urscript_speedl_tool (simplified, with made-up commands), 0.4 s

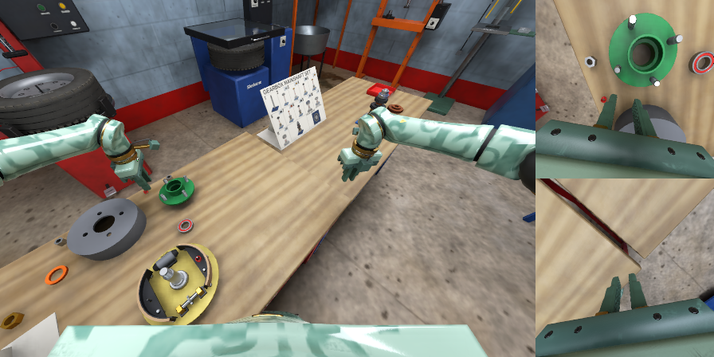R 282 476 404, 0 100 1, 99 0 16, 16. L -421 486 387, -1 100 0, 33 0 -95, 28. Base. Head 0 50. Camera 583, 0 77 64, 100 0 0

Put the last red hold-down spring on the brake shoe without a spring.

right: speedl(in_tool([0.000, 0.000, 0.000, 0.00, 0.00, 0.00]), a=5)
right: rq_move(218)
left: speedl(in_tool([-0.116, -0.089, 0.087, -0.01, -0.01, 0.15]), a=5)
left: rq_move(190)
set_base([0.000, 0.000, 0.000])
set_head([0.00, 0.00])
